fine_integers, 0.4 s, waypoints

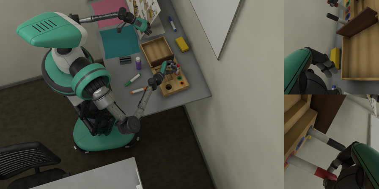R 538 -272 133, 90 -40 -20, 41 91 2, 3, tips 15 34 124, 16 60 125, 6 44 65, -10 41 57, -21 38 54. L 546 53 151, 45 1 -89, -26 96 -12, 27, tips 15 -26 124, 24 -68 126, 6 -67 125, -10 -40 66, -21 -39 60. Base. Camera -141 -890 1761, 22 34 -92, 79 -61 -4
53778,-27152,13259,3836,17398,-2879,315,1476,3399,12419,1593,5983,12514,632,4443,6488,-963,4110,5734,-2070,3780,5404,54579,5307,15083,-3960,26478,-814,2656,1489,-2589,12442,2406,-6758,12559,641,-6732,12542,-1009,-4033,6607,-2101,-3940,5968,0,0,0

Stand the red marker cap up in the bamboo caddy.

53725,-27146,12650,3824,17394,-2883,0,1725,5760,11499,1950,3827,11631,623,4441,6474,-978,4129,5675,-2013,3777,5444,54575,5318,15086,-3961,26478,-814,2637,1492,-2598,12442,2446,-6748,12577,644,-6738,12539,-1012,-4025,6570,-2128,-3860,5886,16,-4,3
